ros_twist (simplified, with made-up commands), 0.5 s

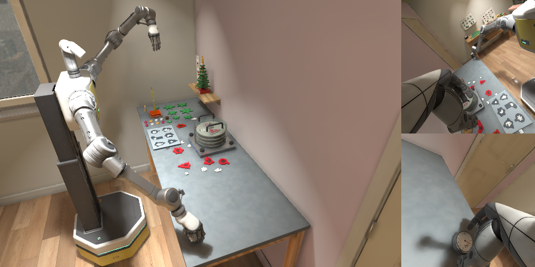R 459 -844 843, 0 0 -100, 63 -78 -1, 39, tips 12 12 134, 16 89 135, 7 47 80, -11 43 71. L 567 275 1438, 1 0 -100, -4 100 0, 38, tips 14 -24 134, 25 -78 136, 7 -78 136, -11 -78 131. Base. Camera 269 -1566 1845, 27 81 -52, 94 -34 -3

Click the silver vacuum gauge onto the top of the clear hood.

right_twist: {linear: {x: 0.001, y: 0.000, z: -0.017}, angular: {x: 0.00, y: 0.00, z: 0.00}}
right_gripper: {position: 0.012}
right_thumb: {thumb_x: 0.003, thumb_y: 0.021, thumb_z: 0.000}
right_index: {index_x: 0.001, index_y: -0.024, index_z: -0.002}
right_middle: {middle_x: 0.000, middle_y: 0.000, middle_z: 0.000}
right_ring: {ring_x: 0.000, ring_y: 0.000, ring_z: 0.000}
left_twist: {linear: {x: 0.000, y: 0.000, z: 0.000}, angular: {x: 0.00, y: 0.00, z: 0.00}}
left_gripper: {position: 0.038}
left_thumb: {thumb_x: 0.000, thumb_y: 0.000, thumb_z: 0.000}
left_index: {index_x: 0.000, index_y: 0.000, index_z: 0.000}
left_middle: {middle_x: 0.000, middle_y: 0.000, middle_z: 0.000}
left_ring: {ring_x: 0.000, ring_y: 0.000, ring_z: 0.000}
cmd_vel: {linear: {x: 0.000, y: 0.000}, angular: {z: 0.000}}
